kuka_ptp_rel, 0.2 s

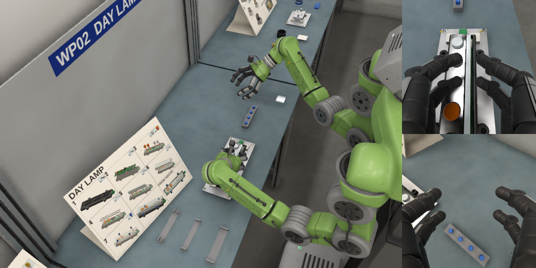R joints 36 -11 84 48 91 -123 75, 570 -325 182, 60 48 -64, 63 -78 0, 71, tips 18 -44 147, 18 43 147, -18 44 147, -18 -43 147. L joints -7 -14 60 66 92 -118 58, 486 -55 69, 3 -80 -60, -100 1 -5, 17, tips 18 17 147, 18 -17 147, -18 -17 146, -18 17 146. Torso joints 664. Base. Camera 196 787 1172, 31 -60 -74, -91 -41 -5

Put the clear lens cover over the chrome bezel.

R: GRIP(71.2)
L: PTP_REL {A1 0.15, A2 -0.23, A3 2.12, A4 0.06, A5 1.09, A6 -1.71, A7 2.59}
L: GRIP(19.3)
L: SET_index({index_x 0.0, index_y -1.3, index_z -0.1})
L: SET_middle({middle_x 0.0, middle_y -1.5, middle_z 0.2})
L: SET_ring({ring_x 0.0, ring_y 1.5, ring_z 0.0})
